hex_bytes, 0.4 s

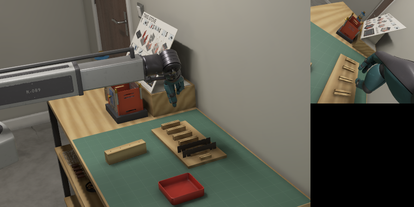R -1 781 1830, 13 99 2, -8 -1 100, 24, tips 15 28 122, 24 67 123, 7 67 123, -8 32 78, -18 32 70. Base. Camera 964, -4 39 92, 100 9 0

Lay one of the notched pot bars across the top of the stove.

6154B1B5779281F4B7BB7800800800800800800800800800800800800800800800800800800
